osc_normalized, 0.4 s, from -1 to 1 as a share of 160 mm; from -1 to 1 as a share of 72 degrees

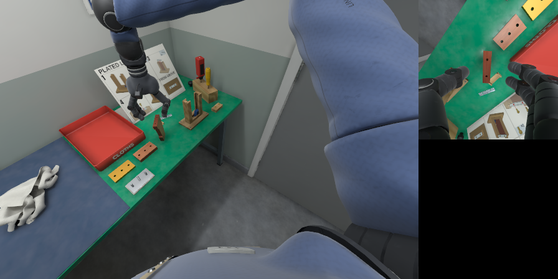R 693 124 175, 0 0 -100, 14 99 0, 70, tips 0 -47 176, 15 45 178, -15 45 178. Base. Camera 133 -17 619, 64 -12 -76, -18 -98 0

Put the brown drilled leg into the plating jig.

[0.010, -0.016, -0.146, 0.001, 0.001, 0.016, 0.44, 0.000, 0.091, 0.000, 0.000, -0.097, 0.000, 0.000, -0.095, 0.000, 0.000, 0.000, 0.000]
